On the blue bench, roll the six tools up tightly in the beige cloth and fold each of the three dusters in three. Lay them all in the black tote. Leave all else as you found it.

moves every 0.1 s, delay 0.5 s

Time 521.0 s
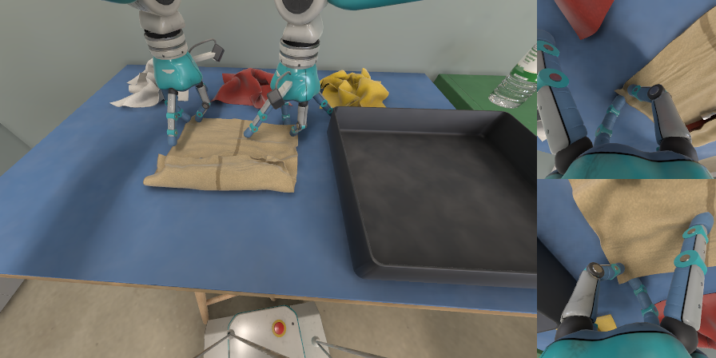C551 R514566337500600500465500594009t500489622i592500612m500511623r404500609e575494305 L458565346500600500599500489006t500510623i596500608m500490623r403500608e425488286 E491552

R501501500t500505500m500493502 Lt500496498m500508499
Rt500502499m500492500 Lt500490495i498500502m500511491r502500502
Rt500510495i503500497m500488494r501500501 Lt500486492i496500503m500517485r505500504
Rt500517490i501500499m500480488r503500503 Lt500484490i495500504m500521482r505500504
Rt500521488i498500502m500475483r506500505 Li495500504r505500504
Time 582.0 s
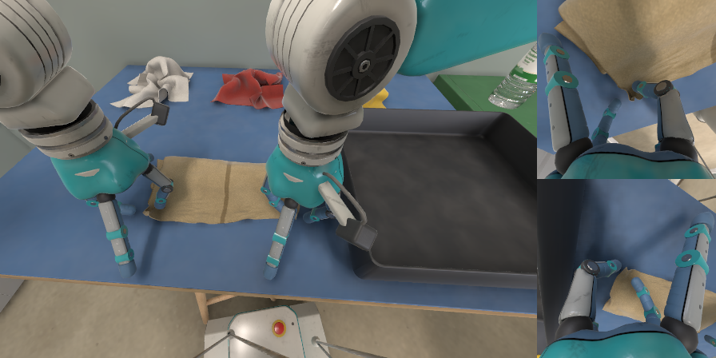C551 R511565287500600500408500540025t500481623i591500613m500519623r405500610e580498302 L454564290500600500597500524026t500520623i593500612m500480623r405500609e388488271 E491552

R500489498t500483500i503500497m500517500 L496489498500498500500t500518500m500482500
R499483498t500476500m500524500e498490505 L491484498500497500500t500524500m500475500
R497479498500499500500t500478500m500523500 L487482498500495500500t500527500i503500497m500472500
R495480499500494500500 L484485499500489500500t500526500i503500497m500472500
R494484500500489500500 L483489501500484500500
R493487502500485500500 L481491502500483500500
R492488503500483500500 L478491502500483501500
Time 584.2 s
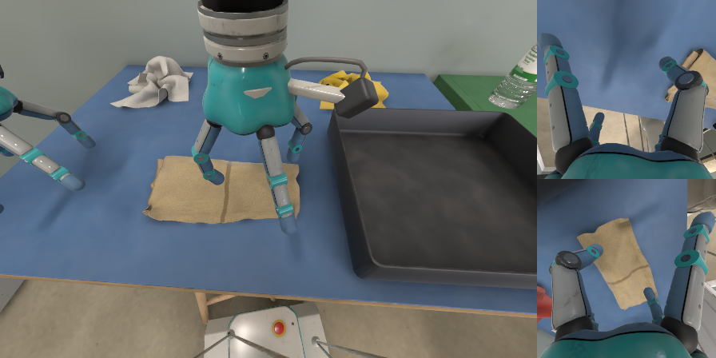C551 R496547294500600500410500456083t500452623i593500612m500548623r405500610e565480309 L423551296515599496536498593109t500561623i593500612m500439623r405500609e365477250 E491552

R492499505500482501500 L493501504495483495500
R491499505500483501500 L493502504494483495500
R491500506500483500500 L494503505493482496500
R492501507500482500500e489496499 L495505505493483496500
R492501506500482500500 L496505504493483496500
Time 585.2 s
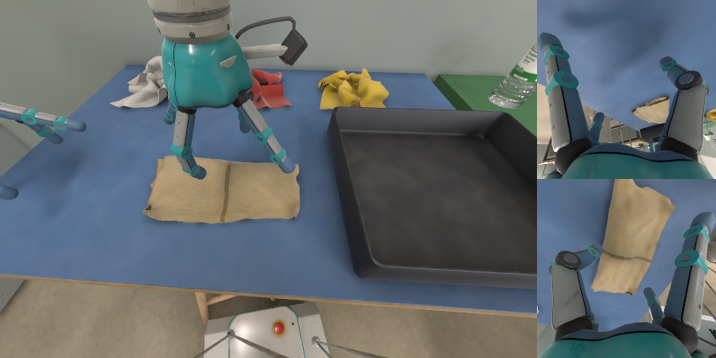C551 R486546302500600499458500409083t500452623i593500612m500548623r405500610e555477308 L413554303537593496470516594109t500561623i593500612m500439623r405500609e363478244 E491552

R498500502500492500500 L499501501497492498500
hold
hold
hold
hold
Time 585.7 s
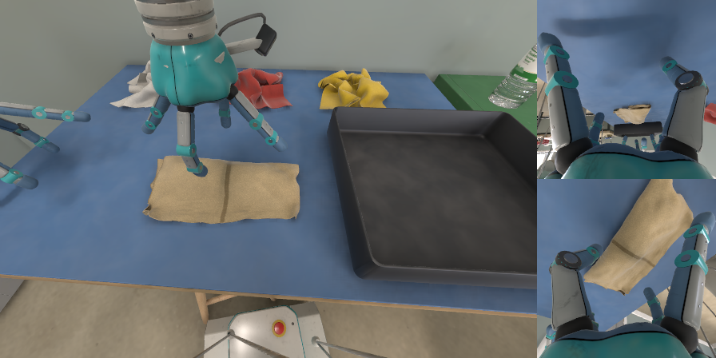C551 R482547305500600500488500401083t500452623i593500612m500548623r405500610e552477308 L412556305545589497444531577109t500561623i593500612m500439623r405500609e364481244 E491552

R500502499t500503500m500496500r499500499
R499505499t500508499i502500498m500488499r501500500
R499509500t500503500i503500497m500495500r499500499
R499512500t500499500i502500498m500502500r497500497
R500512500i504500496r497500497
R500510500r497500497
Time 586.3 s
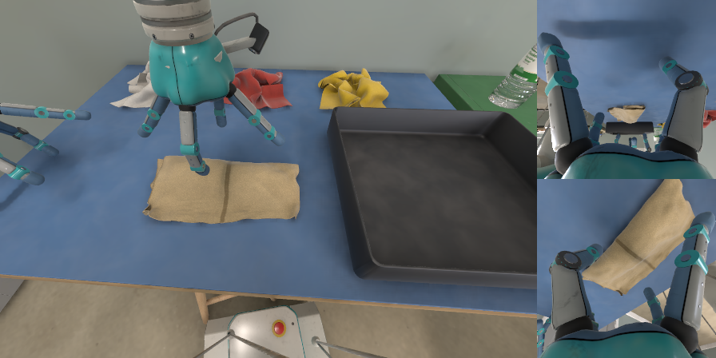C551 R482548306500600500491500400083t500452623i593500612m500548623r405500610e552477307 L412557305546589498442532575109t500561623i593500612m500439623r405500609e363481244 E491552

R500508500r497500497
R499505500
hold
R500500499
hold
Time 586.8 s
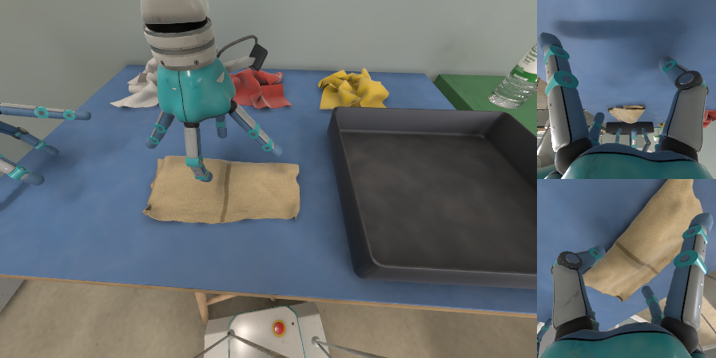C551 R482555306500600500491500400078t500454623i592500612m500546623r407500612e551481306 L412557305546589498442532575109t500561623i593500612m500439623r405500609e363481244 E491552

hold
Ri503500497r497500497
hold
hold
hold
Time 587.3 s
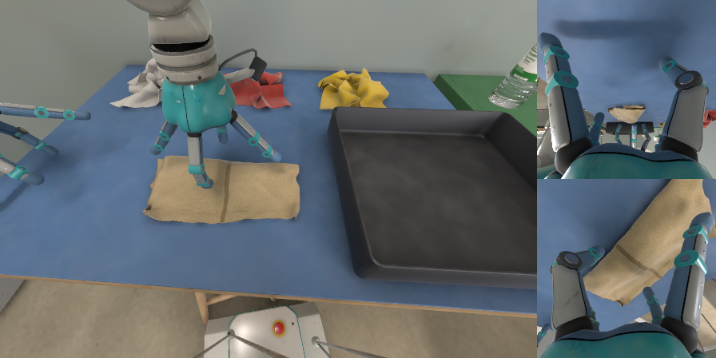C551 R482557306500600500491500400079t500454623i592500612m500546623r407500612e550482306 L412557305546589498442532575109t500561623i593500612m500439623r405500609e364481244 E491552

Ri503500497r497500497
hold
hold
Ri503500497r497500497
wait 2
R500501499i503500497r497500497
R500504499
R500507499
R500509500r497500497
R500511500i503500497
R500511499
R500509499
R500508499r497500497
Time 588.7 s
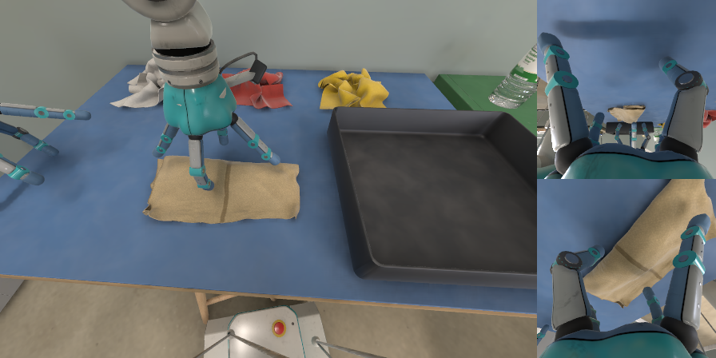C551 R482558306500600500491500400079t500454623i590500614m500546623r409500613e550483305 L412557305546589498442532575109t500561623i593500612m500439623r405500609e363481244 E491552

R501506499i503500497
R501504500
R500502500
Ri503500497r497500497
Ri503500497r497500497
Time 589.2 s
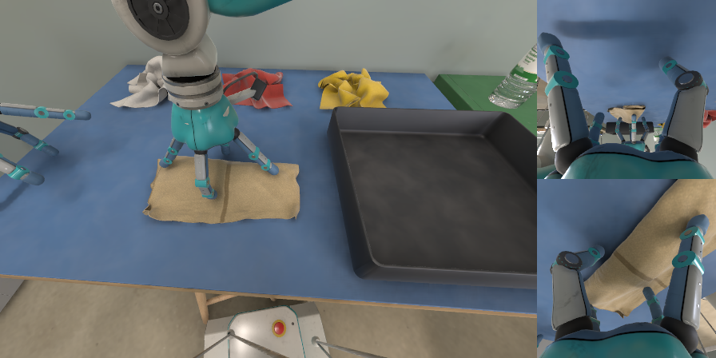C551 R482565306500600500491500400079t500454623i590500614m500546623r410500614e549487304 L412557305546589498442532575109t500561623i593500612m500439623r405500609e363481244 E491552

hold
Ri503500497r497500497
hold
Rt500510500m500493500
Rt500512500i503500497r497500497
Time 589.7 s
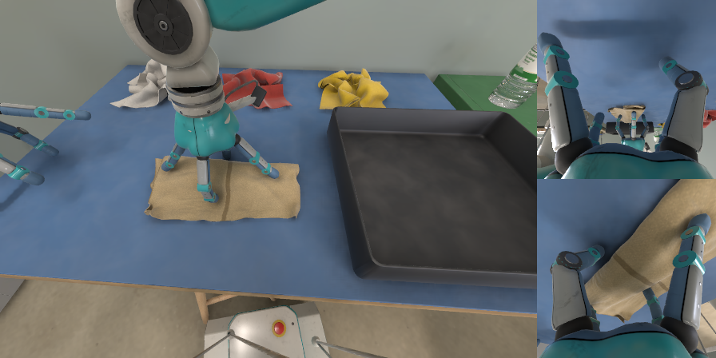C551 R481566306500600500492500400079t500454623i591500613m500546623r409500613e549488304 L412557305546589498442532575109t500561623i593500612m500439623r405500609e363481244 E491552

Rt500511500m500493500
Rt500509500m500494500
Rm500494500
Rm500494500
Ri503500497m500494500
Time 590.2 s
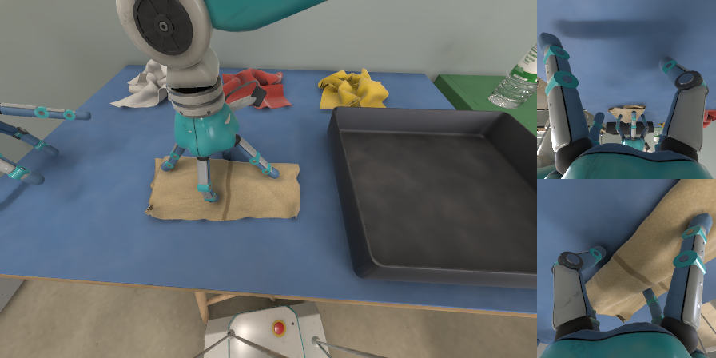C551 R482566306500600500492500400068t500461623i591500613m500542623r408500613e549488304 L412557305546589498442532575109t500561623i593500612m500439623r405500609e363481244 E491552

Rm500494500r497500497
hold
hold
hold
Rt500508499i503500497m500495500
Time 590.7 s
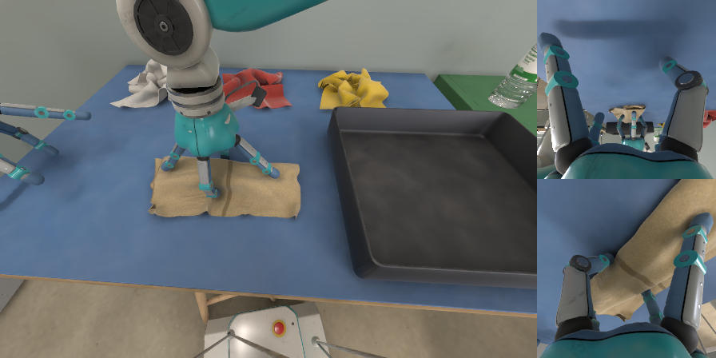C551 R482566306500600500492500400052t500469623i592500612m500534623r408500612e549488304 L412557305546589498442532575109t500561623i593500612m500439623r405500609e363481244 E491552

hold
Rt500507500m500494500
Ri503500497
Rm500493499
Rm500493499
hold
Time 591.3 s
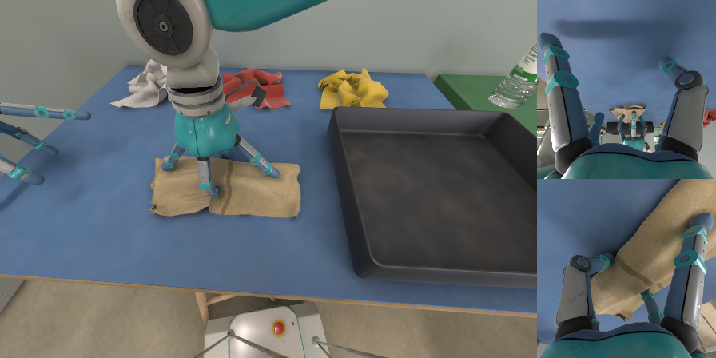C551 R482566306500600500492500400049t500471624i592500612m500533624r408500612e549488304 L412557305546589498442532575109t500561623i593500612m500439623r405500609e363481244 E491552

Rm500493499
Ri503500497m500492499
hold
hold
hold
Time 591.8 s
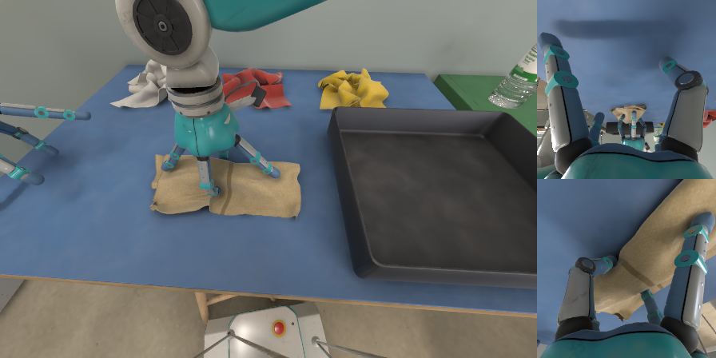C551 R482566306501600500491500400044t500473624i593500612m500531624r408500612e549488304 L412557305546589498442532575109t500561623i593500612m500439623r405500609e363481244 E491552

hold
R501499500
R501498500
R500497500
R500496500
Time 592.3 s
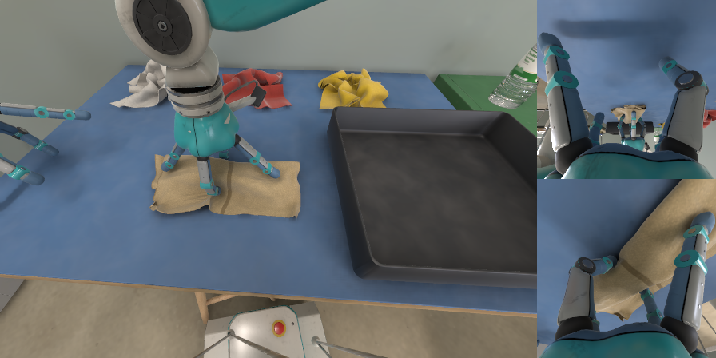C551 R482566306501600500491500400044t500473624i593500612m500530625r408500612e549488304 L412557305546589498442532575109t500561623i593500612m500439623r405500609e363481244 E491552

R500495499
R501494499
R501494500
R500495500
R500495499
R500495499
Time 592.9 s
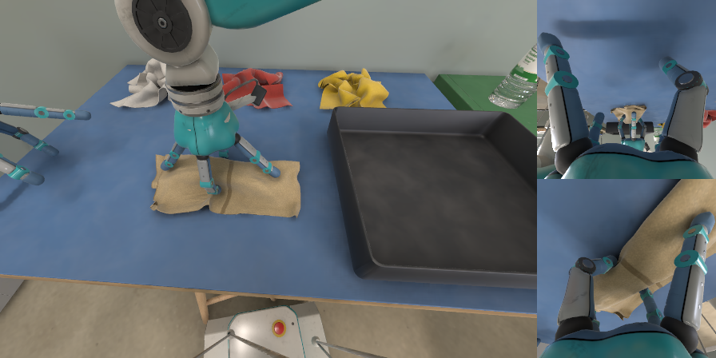C551 R482565306500600500491500400042t500474624i592500612m500529625r408500613e549487304 L412557305546589498442532575109t500561623i593500612m500439623r405500609e363481244 E491552

R500495499
R500496499
R500497499
R500497499
hold
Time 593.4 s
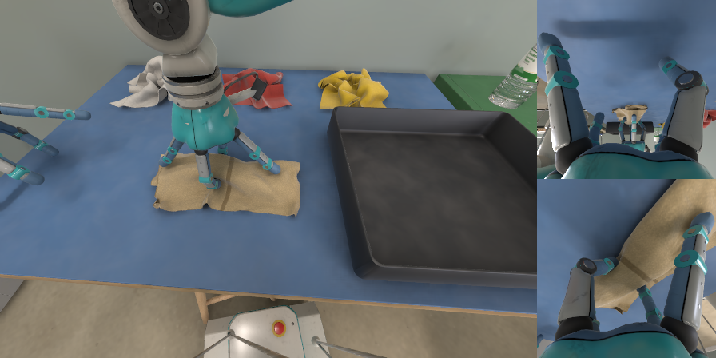C551 R482563306500600500491500400035t500476624i592500612m500524624r408500613e549486304 L412557305546589498442532575109t500561623i593500612m500439623r405500609e363481244 E491552

hold
hold
Ri506500495r494500495
R500500499
R500501499r494500495e499498500
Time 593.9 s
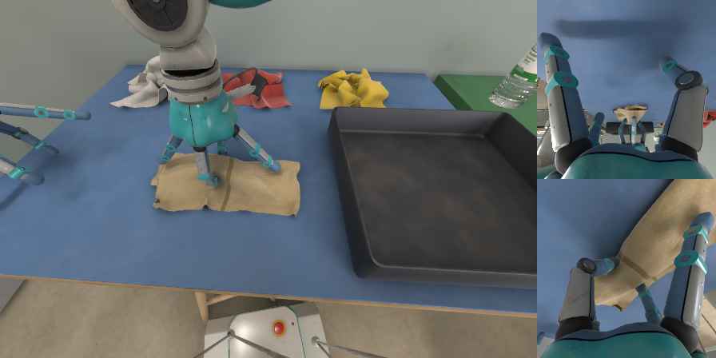C551 R482561306500600500491500400034t500476624i592500612m500524624r408500613e550485305 L412557305546589498442532575109t500561623i593500612m500439623r405500609e363481244 E491552

R500502499i505500495r495500495
hold
R501500500
Rr497500497
hold
R500499499
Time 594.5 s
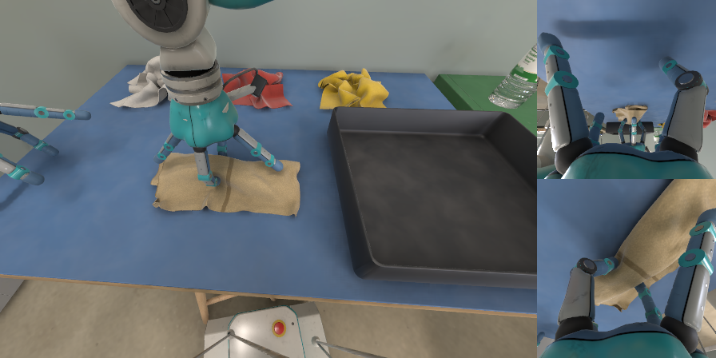C551 R482562306500600500491500400034t500476624i597500608m500523624r403500608e549485305 L412557305546589498442532575109t500561623i593500612m500439623r405500609e363481244 E491552

hold
Rt500509500m500491500
Rt500515499
Rt500516498m500491499
Rt500516496m500489498
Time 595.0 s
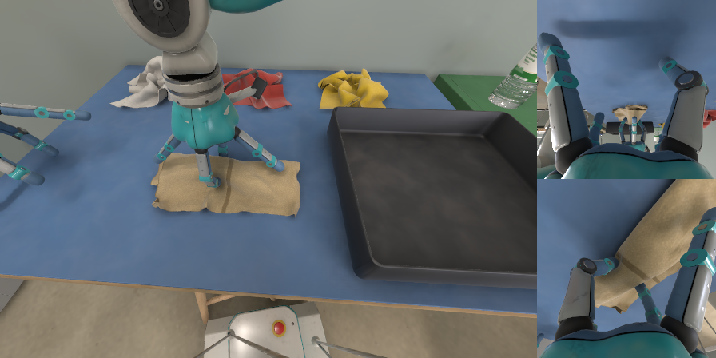C551 R482563306500600500491500400034t500476624i598500607m500523624r401500606e549485305 L412557305546589498442532575109t500561623i593500612m500439623r405500609e363481244 E491552

Rm500488497
Rm500487496
Rm500486495
Rm500486494
Rm500486494
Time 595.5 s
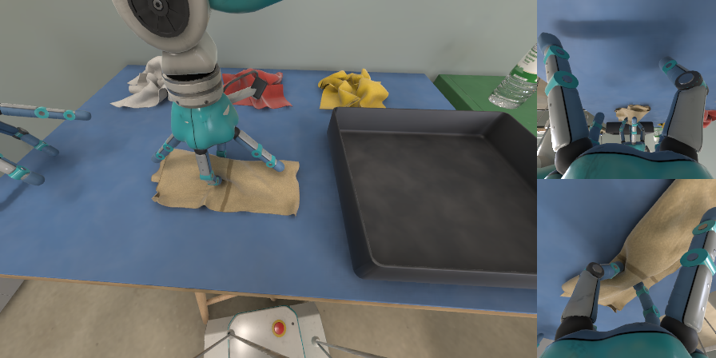C551 R482563306500600500491500400018t500488624i598500607m500519625r401500605e549485305 L412557305546589498442532575109t500561623i593500612m500439623r405500609e364481244 E491552

Rm500486494
Rm500486494
hold
hold
hold
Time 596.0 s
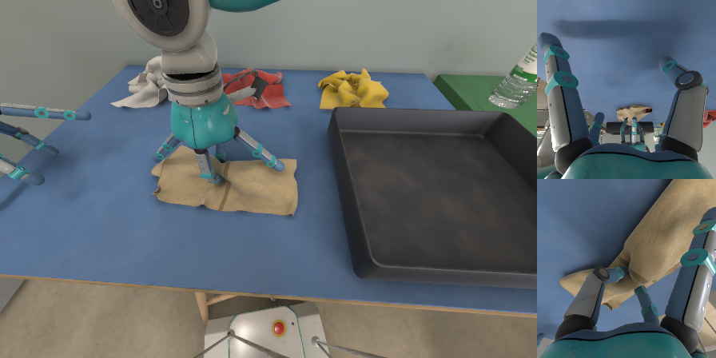C551 R482563306500600500491500400009t500493623i598500607m500515625r401500605e549485305 L412557305546589498442532575109t500561623i593500612m500439623r405500609e364481244 E491552

hold
hold
hold
hold
hold
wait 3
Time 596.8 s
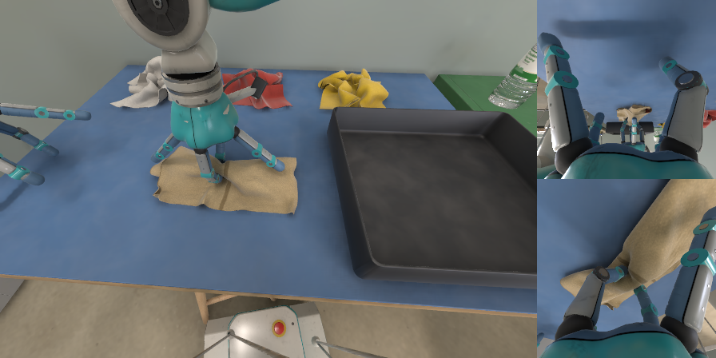C551 R482562306500600500491500400008t500493623i598500606m500514625r401500605e549485305 L412557305546589498442532575109t500561623i593500612m500439623r405500609e363481244 E491552

hold
hold
hold
hold
hold
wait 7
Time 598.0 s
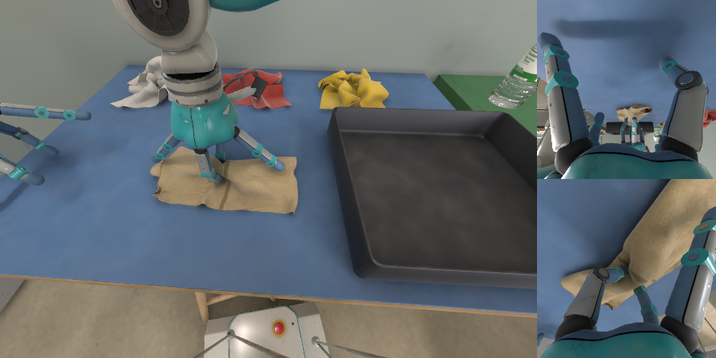C551 R482562306500600500491500400008t500493623i599500606m500514625r401500605e549485305 L412557305546589498442532575109t500561623i593500612m500439623r405500609e363481244 E491552

hold
hold
hold
hold
hold
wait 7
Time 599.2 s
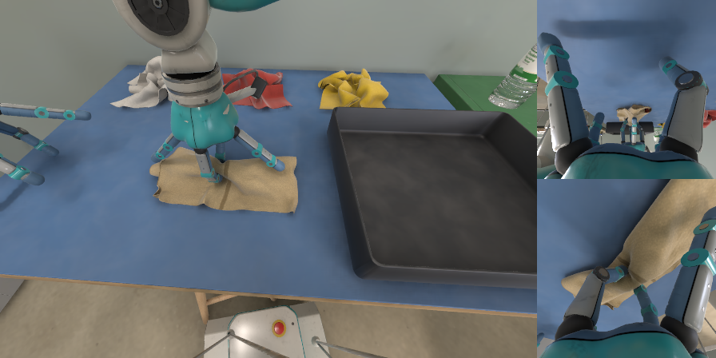C551 R482562306500600500491500400007t500493623i599500606m500513625r401500605e549485305 L412557305546589498442532575109t500561623i593500612m500439623r405500609e363481244 E491552

hold
hold
hold
hold
hold
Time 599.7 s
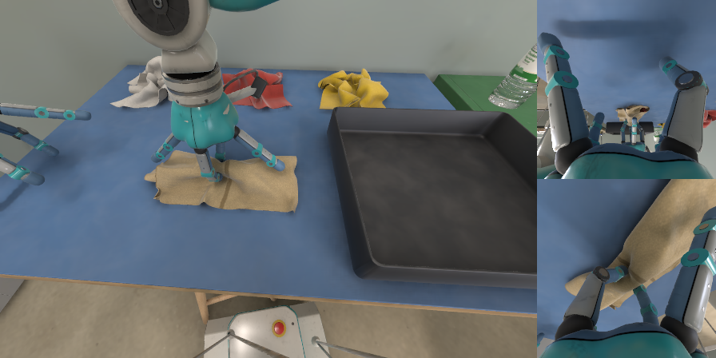C551 R482562306500600500491500400006t500493623i599500606m500513624r401500605e549485305 L412557305546589498442532575109t500561623i593500612m500439623r405500609e363481244 E491552

hold
hold
hold
hold
hold
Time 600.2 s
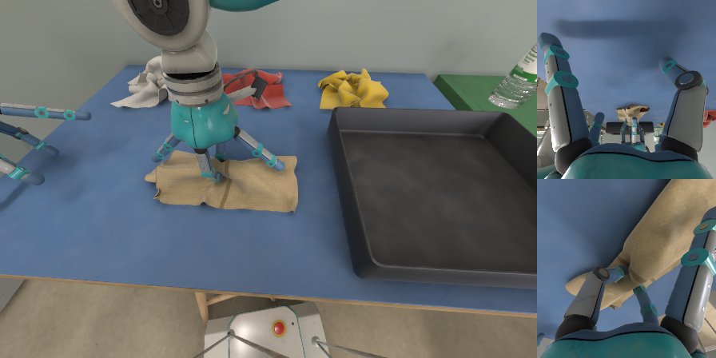C551 R482562306500600500491500400006t500493623i599500606m500513624r401500605e549485305 L412557305546589498442532575109t500561623i593500612m500439623r405500609e363481244 E491552

hold
hold
hold
hold
hold
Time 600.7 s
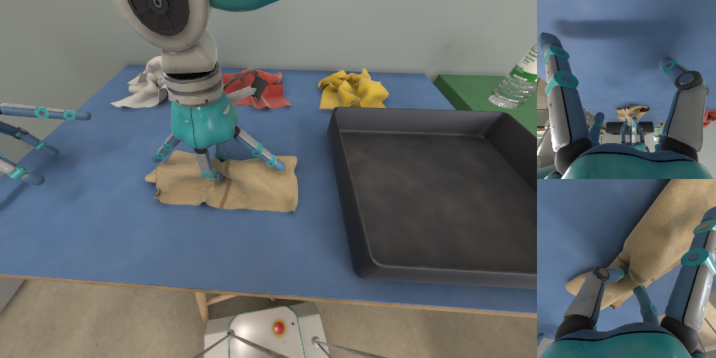C551 R482562306500600500491500400006t500493623i599500606m500513624r401500605e549485305 L412557305546589498442532575109t500561623i593500612m500439623r405500609e363481244 E491552

hold
hold
hold
hold
hold
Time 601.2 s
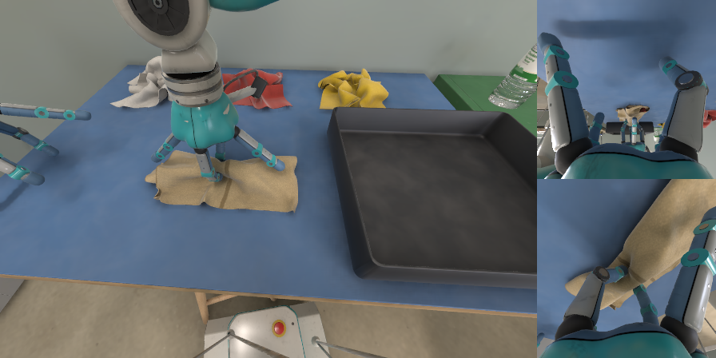C551 R482562306500600500491500400006t500493623i599500606m500512624r401500605e549485305 L412557305546589498442532575109t500561623i593500612m500439623r405500609e363481244 E491552

hold
R500499499
R500497499
R500496500
R500494500
R500493499
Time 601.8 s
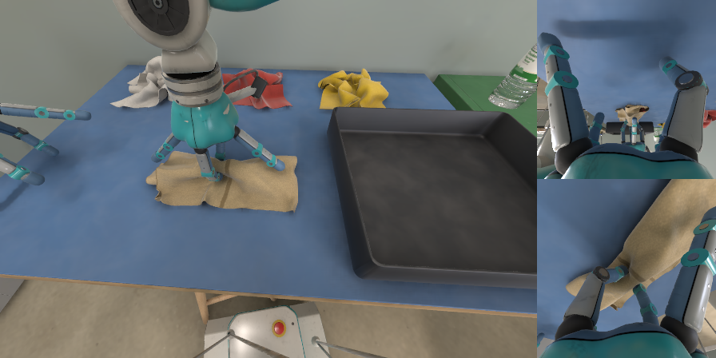C551 R482562306500600500491500400006t500493623i599500606m500512624r401500605e549485305 L412557305546589498442532575109t500561623i593500612m500439623r405500609e363481244 E491552

R500492499
R500492499
R500493499t500505497
R500493499
R500492500
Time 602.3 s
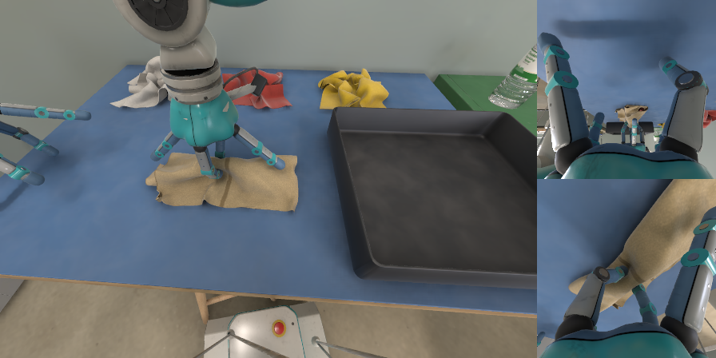C551 R479562309500600500492500400003t500494623i599500606m500509623r401500605e547485308 L409557306546589498441532574109t500561623i593500612m500439623r405500609e362482245 E491552

R500492500
R500493499
R501493499
R501493499
R500494499
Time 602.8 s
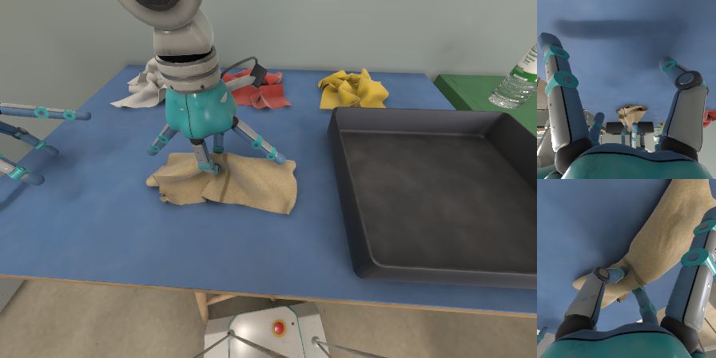C551 R482558306500600500491500400002t500494622i599500606m500509623r401500605e550482306 L412557305546589498442532575109t500561623i593500612m500439623r405500609e363481244 E491552

R500495499
R500496499
hold
hold
hold
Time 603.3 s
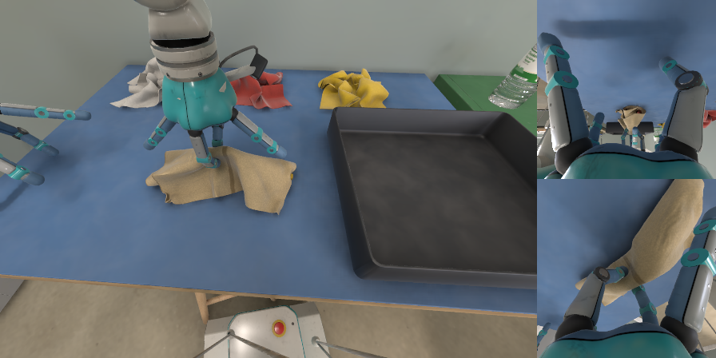C551 R479556308500600500492500400002t500494622i599500606m500509623r401500605e548482309 L409557306546589498441532574109t500561623i593500612m500439623r405500609e362482245 E491552

hold
R500500499
R500501499
R500503499
R500505499
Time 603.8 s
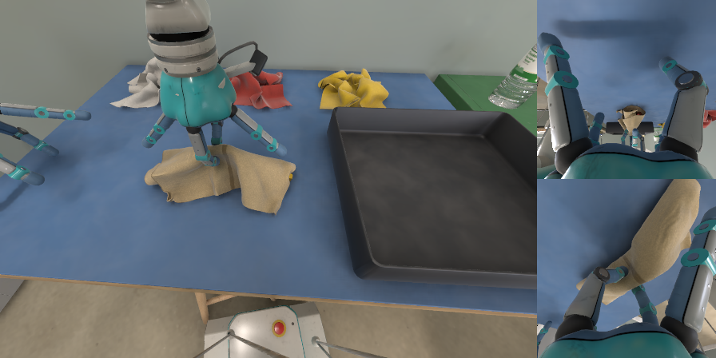C551 R479555308500600500492500400002t500494622i599500606m500509623r401500605e548481309 L409557306546589498441532574109t500561623i593500612m500439623r405500609e362482245 E491552

R500506499
R500506500
R501506500
R501505499
R500504499
